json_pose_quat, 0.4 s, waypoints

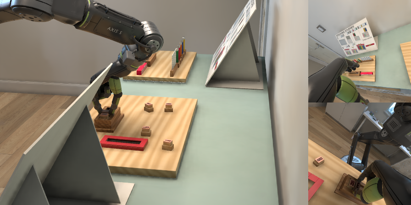R 333 -419 66, -2 2 -100, -82 57 3, 6, tips 15 32 124, 16 59 125, 7 45 63, -10 43 56, -22 42 51. L 425 -37 312, 0 0 -100, -100 0 0, 96, tips 15 12 123, 21 -106 124, 4 -106 125, -13 -107 122, -28 -104 102. Base. Camera 1 -1629 530, 34 88 -34, 93 -36 0
{"right": {"position": [0.333, -0.419, 0.066], "rotation": [0.005, 0.465, -0.885, -0.014], "gripper": 0.006, "thumb": [0.015, 0.032, 0.124], "index": [0.016, 0.059, 0.125], "middle": [0.007, 0.045, 0.063], "ring": [-0.010, 0.043, 0.056], "little": [-0.022, 0.042, 0.051]}, "left": {"position": [0.425, -0.037, 0.312], "rotation": [0.000, 0.708, -0.707, -0.001], "gripper": 0.096, "thumb": [0.015, 0.012, 0.123], "index": [0.021, -0.106, 0.124], "middle": [0.004, -0.106, 0.125], "ring": [-0.013, -0.107, 0.122], "little": [-0.028, -0.104, 0.102]}, "base": [0.000, 0.000, 0.000]}

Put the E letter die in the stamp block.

{"right": {"position": [0.332, -0.419, 0.065], "gripper": 0.005, "thumb": [0.015, 0.031, 0.124], "index": [0.016, 0.060, 0.125], "middle": [0.007, 0.045, 0.062], "ring": [-0.011, 0.043, 0.055], "little": [-0.021, 0.042, 0.051]}}
